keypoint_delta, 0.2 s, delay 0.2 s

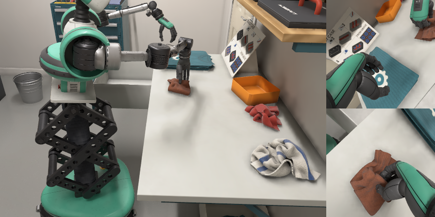R 108 678 1427, 1 86 -51, -5 51 86, 9, tips 16 44 122, 20 68 124, 4 67 124, -13 70 122, -28 71 110. L 35 547 1766, 0 100 0, -93 0 36, 45, tips 15 -16 124, 21 -77 125, 4 -77 125, -12 -77 121, -28 -80 109. Base. Camera 1520, 1 51 86, 100 -2 0

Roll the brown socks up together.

R500500500502477463498522538t499470502i500513501m500514501r500511499l501511499 L500500500496500501504500498t500500500i500499500m500499499r500500500l501500500 B500500500
